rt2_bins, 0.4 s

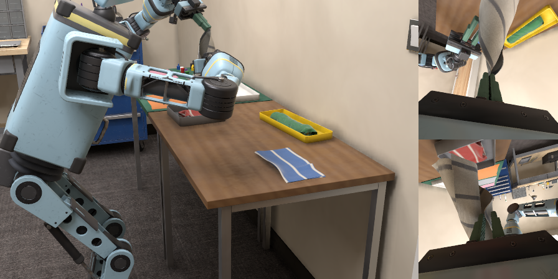R 465 91 1034, -1 97 -24, -100 -1 0, 14. L 493 122 1174, 42 -67 -61, 87 49 6, 2. Base. Camera -32 -1584 1381, 28 90 -34, 95 -30 -1

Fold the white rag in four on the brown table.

0 127 130 128 128 128 128 222 128 128 128 128 128 128 255 128 128 128
